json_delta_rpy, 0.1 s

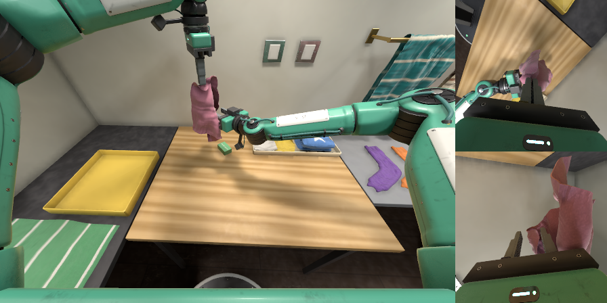R 708 38 1020, 77 63 -9, -63 78 1, 39. L 645 82 1168, 0 -1 -100, 93 36 0, 2. Base. Head 0 43. Camera 139 0 1334, 73 0 -69, 0 -100 0

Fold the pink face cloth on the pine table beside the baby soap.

{"left": {"grip": 0.01}}
